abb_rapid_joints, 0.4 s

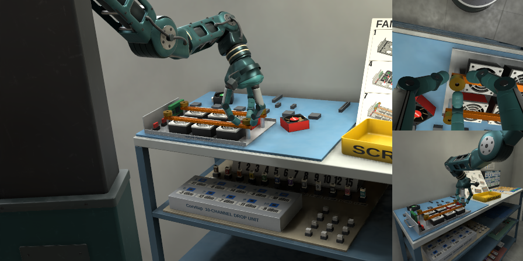R joints 32 37 54 -38 -100 -79, 448 -305 950, 0 1 -100, 72 69 1, 32, tips 0 -24 153, 21 12 153, -21 12 152. Torso joints 834. Base. Camera -938 -363 1444, 93 13 -35, 10 -99 -11
MoveAbsJ [31.7,36.6,53.6,-38.5,-99.9,-79.0], vmax, fine, tool0;
g_MoveTo 32.1;
Set_thumb [0.0,-24.3,152.9];
Set_index [21.4,12.4,152.7];
Set_middle [-20.8,12.0,152.1];
Set_torso [833.8];
Set_base [0.0,0.0,0.0];

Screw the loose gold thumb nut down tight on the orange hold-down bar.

MoveAbsJ [33.3,23.4,76.9,-30.7,-75.1,-128.1], vmax, fine, tool0;
g_MoveTo 31.9;
Set_index [21.6,11.9,152.8];
Set_middle [-20.8,12.1,152.1];
